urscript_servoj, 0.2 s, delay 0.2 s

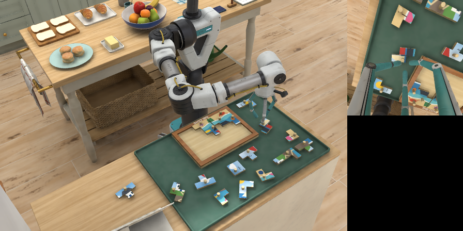R joints 95 23 -79 94 -92 100 -13, 513 11 59, -1 -1 -100, -12 -99 1, 27, tips 0 -20 199, 17 10 199, -17 10 199. Torso joints 249. Base. Camera 1323 -860 1193, -64 35 -69, 53 84 -7
servoj([1.6505, 0.4087, -1.3831, 1.6427, -1.6060, 1.7511, -0.2268])
rq_move(216)
set_thumb([0.000, -0.020, 0.199])
set_index([0.017, 0.010, 0.199])
set_middle([-0.017, 0.010, 0.199])
set_torso([0.249])
set_base([0.000, 0.000, 0.0000])

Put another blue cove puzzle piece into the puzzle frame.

servoj([1.6370, 0.3862, -1.3944, 1.6191, -1.6288, 1.7275, -0.3097])
set_middle([-0.017, 0.009, 0.199])
set_base([0.000, 0.000, 0.0002])
